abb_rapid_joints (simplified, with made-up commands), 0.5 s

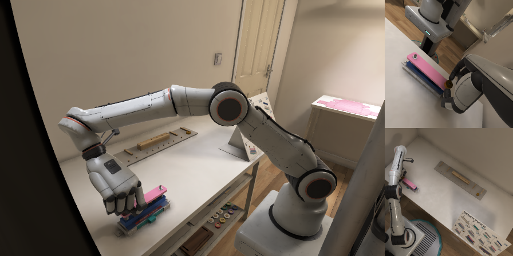R joints -40 46 62 -30 131 162, 457 399 877, 0 0 -100, -99 -17 0, 18, tips 23 39 155, 24 94 157, 9 63 92, -14 59 82, -32 59 74. Torso joints 423. Base. Camera -19 693 1406, 57 -71 -41, -76 -65 7
MoveAbsJ [-40.1,46.2,61.9,-29.7,131.4,161.6], v10, fine, tool0;
g_MoveTo 18.2;
Set_thumb [23.3,38.6,154.9];
Set_index [24.1,93.6,156.7];
Set_middle [8.9,62.6,92.2];
Set_ring [-14.3,59.1,81.8];
Set_little [-31.6,59.0,74.2];
Set_torso [423.0];
Set_base [0.0,0.0,0.0];

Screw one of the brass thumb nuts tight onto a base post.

MoveAbsJ [-40.2,46.0,61.7,-30.6,132.4,160.7], v10, fine, tool0;
g_MoveTo 18.4;
Set_thumb [23.5,37.9,154.5];
Set_index [24.0,94.8,156.7];
Set_middle [8.9,61.9,104.2];
Set_ring [-14.3,57.4,90.4];
Set_little [-30.1,56.1,83.0];
Set_base [0.0,-0.1,0.0];
